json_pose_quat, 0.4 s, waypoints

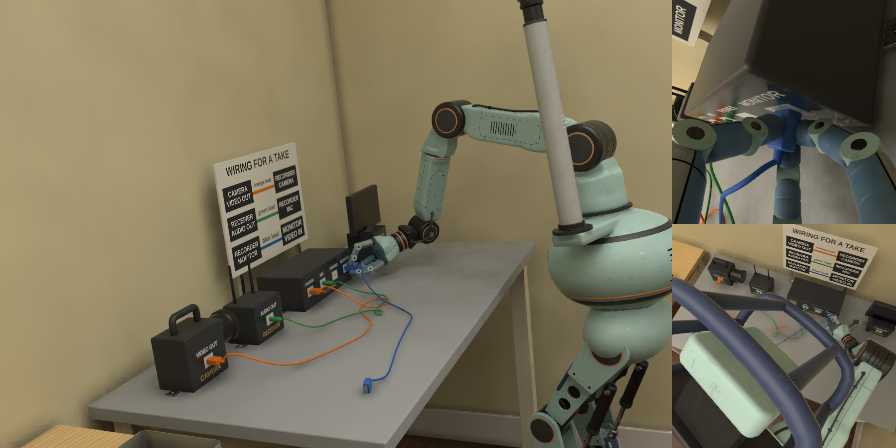R 561 305 47, 37 89 -27, -7 -26 -96, 9, tips 0 -9 142, 3 12 147, -12 11 149. Base. Camera -947 1654 587, 74 -64 -20, -67 -73 -12
{"arm": {"position": [0.561, 0.305, 0.047], "rotation": [0.590, -0.784, 0.144, -0.128], "gripper": 0.009, "thumb": [0.000, -0.009, 0.142], "index": [0.003, 0.012, 0.147], "middle": [-0.012, 0.011, 0.149]}, "base": [0.000, 0.000, 0.000]}

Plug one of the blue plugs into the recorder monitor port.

{"arm": {"position": [0.558, 0.305, 0.046], "rotation": [0.589, -0.784, 0.145, -0.130], "gripper": 0.000, "thumb": [0.000, 0.009, 0.131], "index": [-0.001, -0.009, 0.139], "middle": [-0.009, -0.001, 0.145]}}
